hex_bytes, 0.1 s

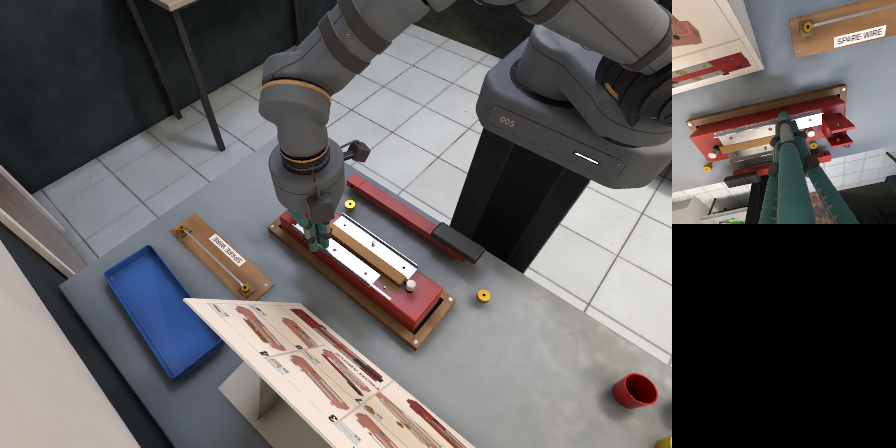R -47 559 378, 1 100 1, -98 1 22, 6. Base. Camera 665, -2 80 59, 100 3 0

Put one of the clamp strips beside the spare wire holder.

7F391C8B3800800800FFF800800800
